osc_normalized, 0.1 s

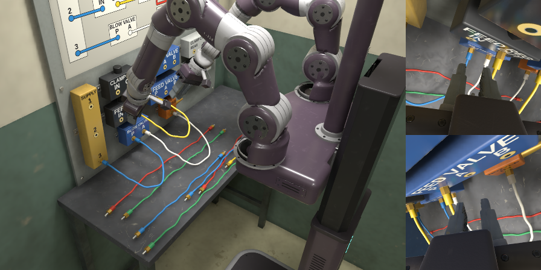R 522 -46 1027, 45 36 -82, -15 -87 -46, 23. L 521 171 1041, 43 -23 -87, 17 -93 32, 23. Base. Camera -219 857 1693, 45 -67 -59, -81 -58 3

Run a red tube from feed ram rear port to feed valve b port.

[-0.056, -0.060, -0.063, -0.026, 0.022, -0.110, 0.51, -0.054, 0.077, -0.036, 0.018, 0.020, 0.110, 0.51, 0.000, 0.000, 0.000]
